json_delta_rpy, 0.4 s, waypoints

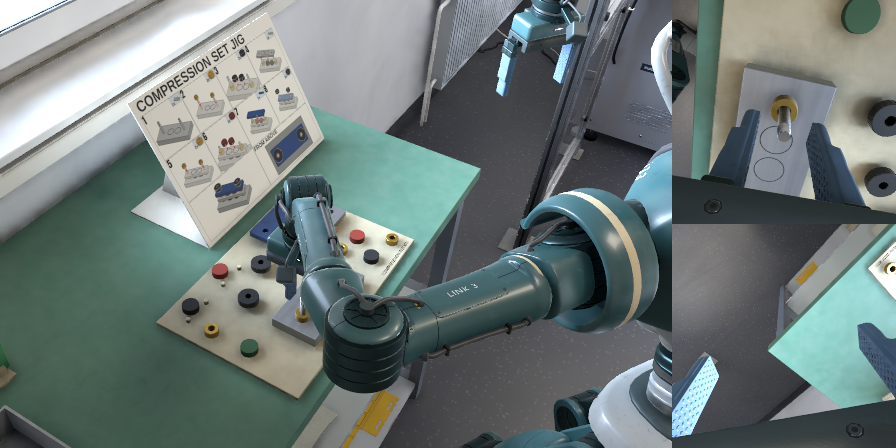R 416 17 326, 0 0 -100, 0 100 0, 110. L 320 476 79, -1 0 -100, 83 56 -1, 38. Base. Camera -366 798 933, 65 -35 -67, -43 -90 5

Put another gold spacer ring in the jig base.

{"right": {"position": {"x": 0.1, "y": 0.1, "z": -0.1}}, "left": {"position": {"x": 30.0, "y": -30.5, "z": 34.9}, "rotation": {"roll": 0.1, "pitch": -0.1, "yaw": 0.1}}, "base": {"forward": -0.1, "left": 0.0, "turn_left": 0.0}}
